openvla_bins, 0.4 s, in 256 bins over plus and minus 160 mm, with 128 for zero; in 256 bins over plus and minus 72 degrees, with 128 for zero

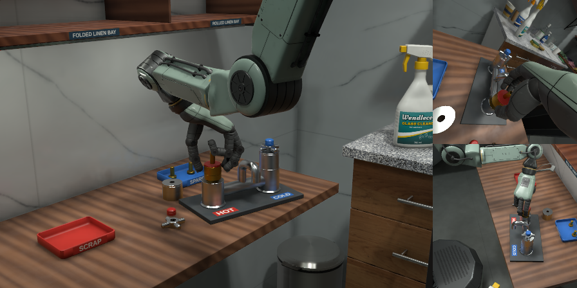R -8 47 1243, 1 96 29, 98 -7 20, 46, tips 20 23 148, 30 88 150, 8 89 150, -13 48 80. Camera 517, -1 -96 -29

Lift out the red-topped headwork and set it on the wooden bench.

128 128 128 128 127 128 83 128 132 128 128 125 128 128 124 128 128 128 128
